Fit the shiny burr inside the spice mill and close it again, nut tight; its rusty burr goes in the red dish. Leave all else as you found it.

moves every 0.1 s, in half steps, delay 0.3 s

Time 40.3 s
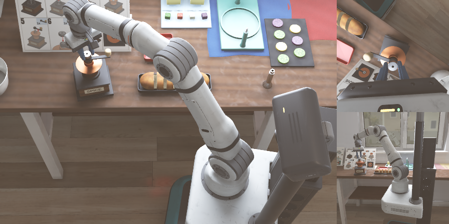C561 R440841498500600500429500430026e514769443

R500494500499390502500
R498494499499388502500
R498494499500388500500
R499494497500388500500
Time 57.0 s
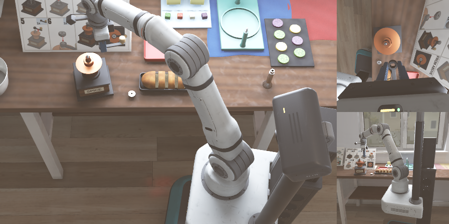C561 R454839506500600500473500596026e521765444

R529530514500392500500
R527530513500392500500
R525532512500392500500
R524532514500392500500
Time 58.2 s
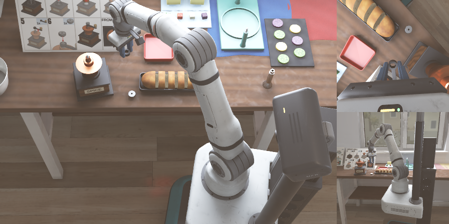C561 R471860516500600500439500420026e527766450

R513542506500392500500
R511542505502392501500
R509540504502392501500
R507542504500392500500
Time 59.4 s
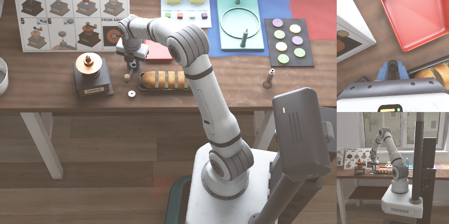C561 R476886519500600500595500470026e523772459

hold
R500500500500500500520
hold
hold
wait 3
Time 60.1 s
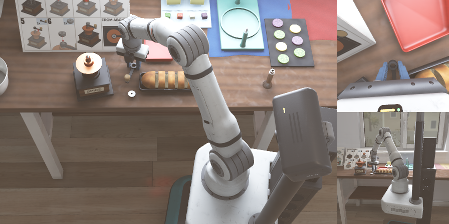C561 R476886519500600500595500470033e522773459

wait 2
R498468499
R495434497500500500507
R483406489
R472402484
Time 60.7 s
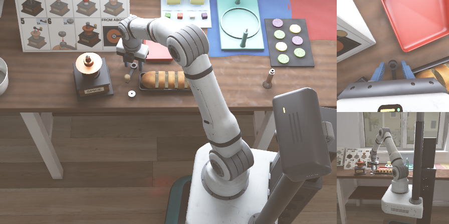C561 R476886519500600500595500470046e522773459

R460402478
R453404473
R448408470
R444412468
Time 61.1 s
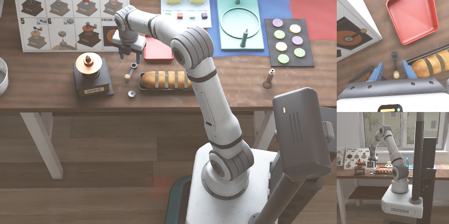C561 R473870517500600500595500470053e525768453

R439418466
R433424463
R426432460
R423446458
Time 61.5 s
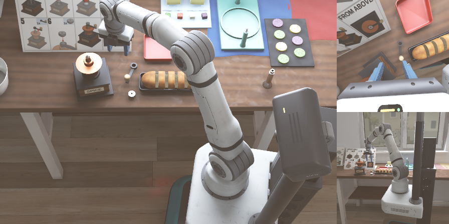C561 R463850511500600500595500470053e525765447

R428486460
R441524467
R463542480
R485534490
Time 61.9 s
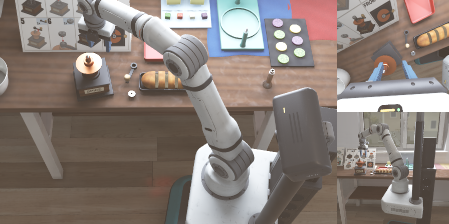C561 R448836503500600500595500470053e519766444

R498520499
hold
hold
hold
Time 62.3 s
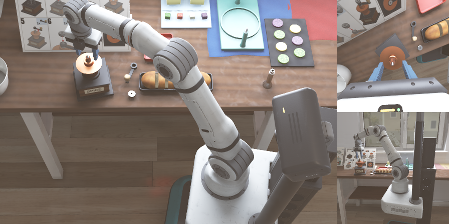C561 R440842498500600500595500470053e514769444

hold
R500518500
R500536500
R498542499
R498532499
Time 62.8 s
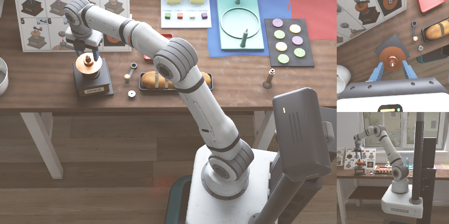C561 R440843498500600500595500470053e514769444

R500518500
R500508500
hold
R500500500500500500460
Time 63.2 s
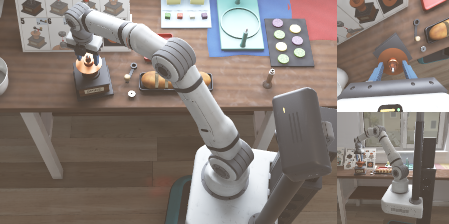C561 R439850498500600500595500470053e513770444

R500500500500500500460
R500498500500500500460
R500498500500500500460
hold
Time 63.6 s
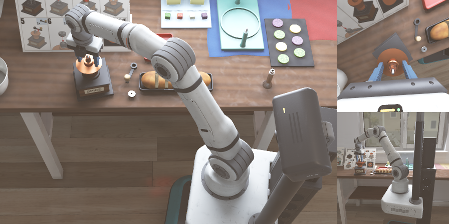C561 R439851498500600500595500470050e512770445

hold
hold
hold
hold
hold
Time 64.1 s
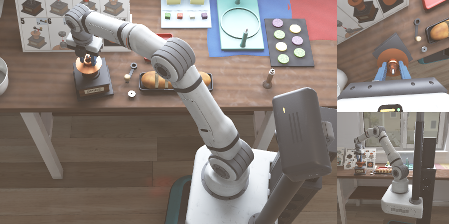C561 R439851498500600500595500470032e512770445

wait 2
R500474500
R500450500
R503434499
R500436500
R500442500
R500454500
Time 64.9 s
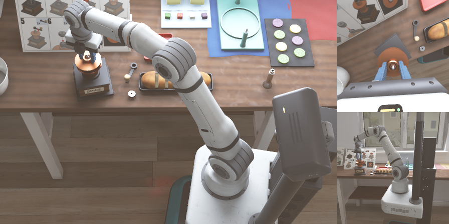C561 R439845498500600500595500470032e513770444

R500474500
R500490500
hold
hold
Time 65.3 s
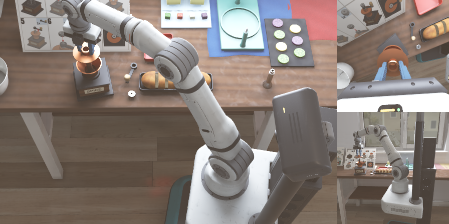C561 R439834498500600500595500470032e514769443

hold
R479486497
R456476494
R428492492
R414522489
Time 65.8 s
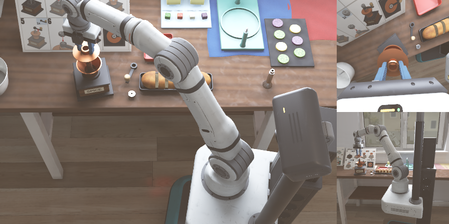C561 R439834498500600500595500470032e514769443

R412550488
R419566487
R434576490
R444584492
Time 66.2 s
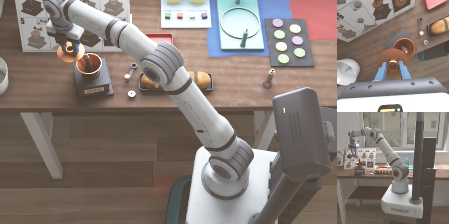C561 R424834496500600500595500470032e504776446

R453592495
R462596495
R473598496
R481598497
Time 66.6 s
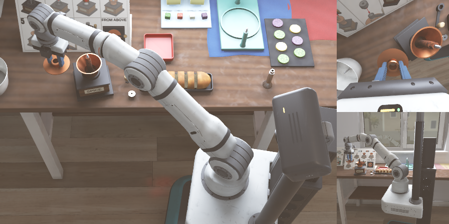C561 R411851494500600500595500470032e493788448

R487594498
R492586498
R496564498
R500538500
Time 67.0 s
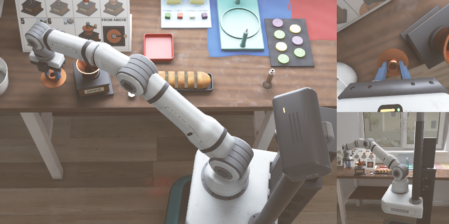C561 R405871493500600500595500470032e487797450

R503516499
R503504499
hold
hold
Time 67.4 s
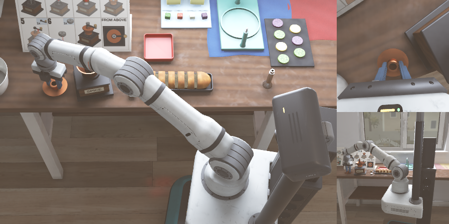C561 R404883493500600500595500470033e484801451

R500502500500500500520
hold
hold
hold
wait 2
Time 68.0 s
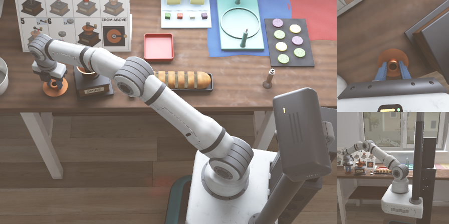C561 R405883493500600500595500470034e484801451

hold
hold
R500464500
R502430501500500500487
R506400501
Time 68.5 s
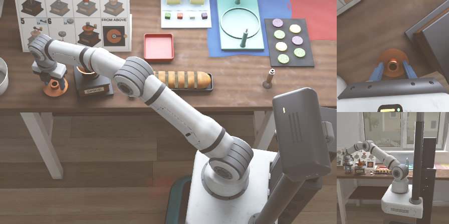C561 R405884493500600500595500470052e484801451

R513396502
R519390503
R530392503
R544398506
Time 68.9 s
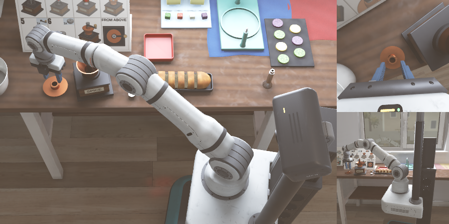C561 R405869493500600500595500470039e486798450

R556406508
R571416510
R583432512
R598456514
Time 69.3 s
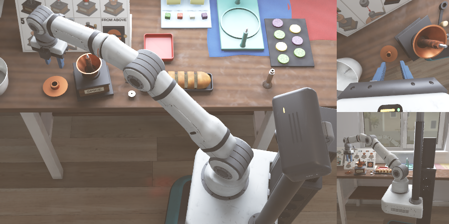C561 R412848494500600500595500470039e492789448

R599480512
R580504510
R551518505
R523518502
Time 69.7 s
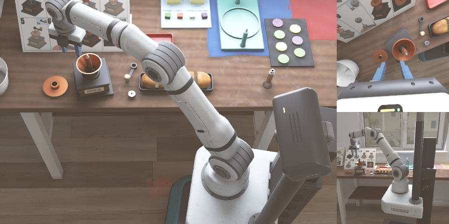C561 R430836497500600500595500470039e505775446

hold
hold
hold
R500500500
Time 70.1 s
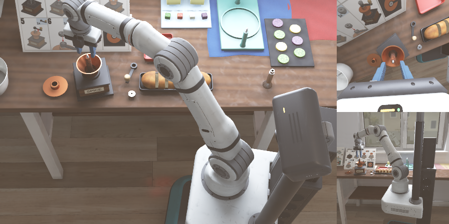C561 R439838498500600500595500470039e514769443

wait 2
R500518500
R500538500
R500550500
R500550500
R500542500
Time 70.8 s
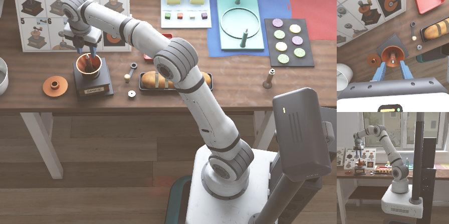C561 R439839498500600500595500470039e514769444

R502536501
R502520501
hold
hold
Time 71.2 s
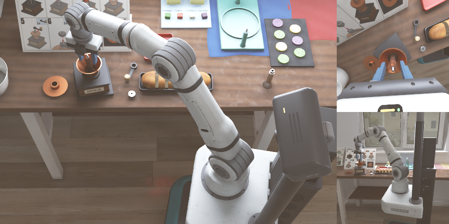C561 R439849498500600500595500470039e512770445

R501500498500500500460
hold
hold
R500498500
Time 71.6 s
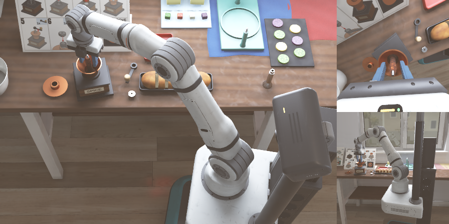C561 R439852498500600500595500470039e512770445

hold
hold
hold
hold
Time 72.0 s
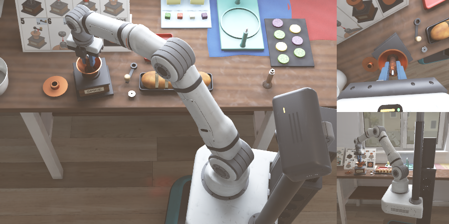C561 R439852498500600500595500470018e512770445

R500474500
R500450500
R500432500
R500432500
R500430500
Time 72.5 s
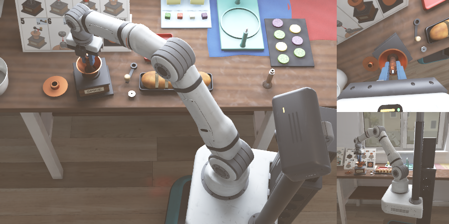C561 R439849498500600500595500470018e512770445

R500430500
R500432500
R500436500
R500444500
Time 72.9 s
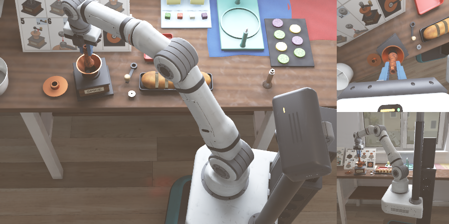C561 R439835498500600500595500470018e514769443

R500456500
R500476500
hold
hold
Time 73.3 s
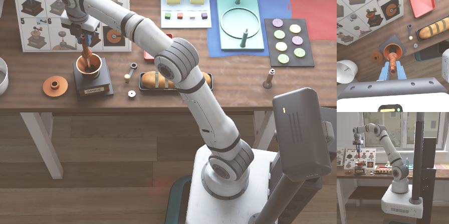C561 R439823498500600500595500470018e514768443

hold
hold
R527496518
R556496536
R579508552
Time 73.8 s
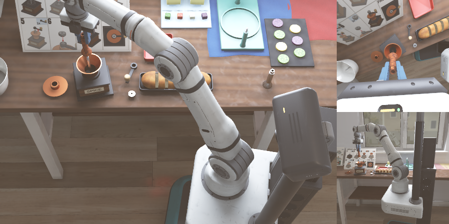C561 R439821498500600500595500470018e514769443

R587526558
R590542562
R593546561
R590548557500498500500
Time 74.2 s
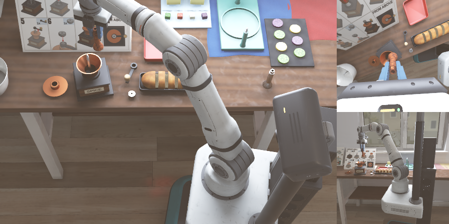C561 R451822506500600500595500470018e520766444

R587550558
R587552558
R587554558
R586556556
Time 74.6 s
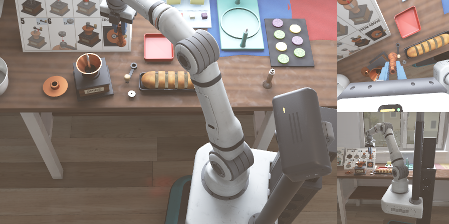C561 R469832518499600500596500470018e528764447

R585560555
R580564555
R576564550
R558558537
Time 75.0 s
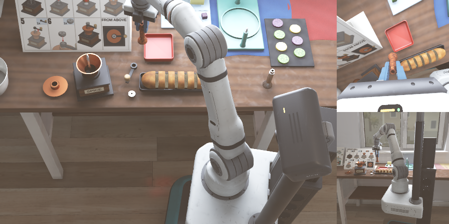C561 R487844530500600500596500470018e534764452

R537544525
R517526511
hold
hold
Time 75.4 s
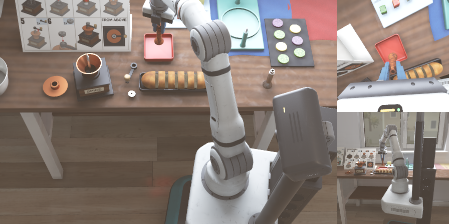C561 R501856539500600499596500470018e538767459

hold
hold
R497518501
R497538501
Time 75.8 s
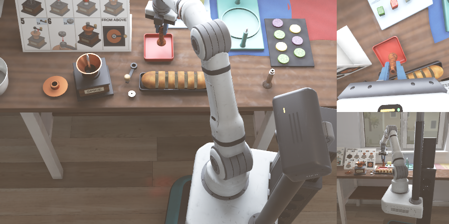C561 R502859540500600500596500470018e538768461

R497548501
R497542501
R498532499
R500524500
hold
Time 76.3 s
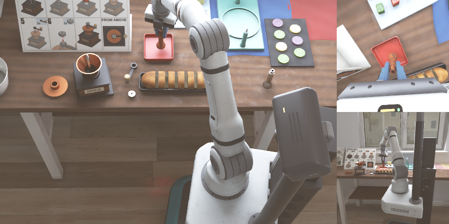C561 R502865540500600500596500470018e537769463

R500502500
R500502500
hold
hold
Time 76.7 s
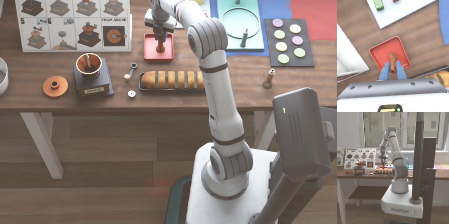C561 R502870540500600500596500470018e536771464

R500502500500500500522
hold
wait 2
R500500500
hold
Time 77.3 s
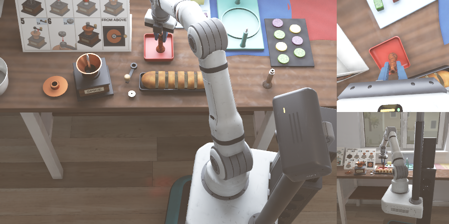C561 R502870540500600500596500470025e536771464

hold
hold
R500466500
R505434498
R536422486500504500500
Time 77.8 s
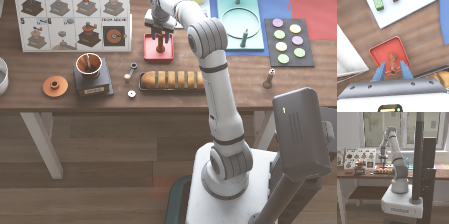C561 R502870540500600500596500470040e536771464

R569438473500506500530
R594458463500508500500
R604472460500510500500
R607482459498512499500
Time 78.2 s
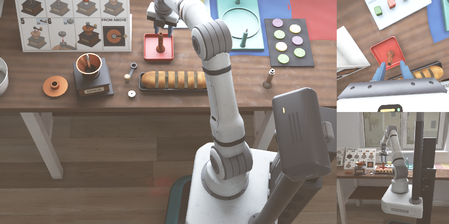C561 R506859539500600500595500469040e539767460

R609486460498514499500
R609490460498512499500
R610492458500512500500
R610494458500512500500
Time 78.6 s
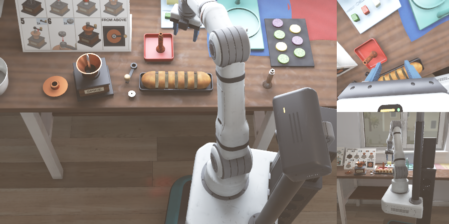C561 R527853530499600500592501462069e549759449

R610496458499512497500
R609498460499512497500
R609498460499512497500
R610500458500512500500
